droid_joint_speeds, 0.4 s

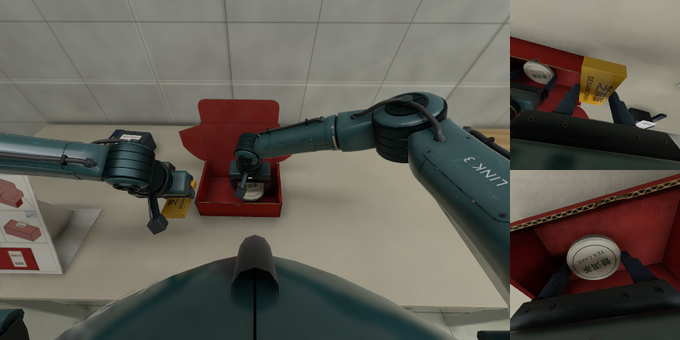R joints 86 3 -118 73 81 -58 79, 511 15 41, 21 0 -98, 3 100 1, 91. L joints 101 52 -120 132 56 -68 90, 402 191 152, 39 0 -92, -1 100 0, 53. Torso joints 444. Base. Head 0 48. Camera 108 0 570, 67 0 -74, 0 -100 0

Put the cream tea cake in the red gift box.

[-0.08, -0.02, -0.02, -0.08, -0.04, 0.04, -0.01, 0.20, 0.00, 0.00, 0.00, 0.00, 0.00, 0.00, 0.00, 0.54, 0.000, 0.000, 0.000, 0.000, 0.00, 0.00]
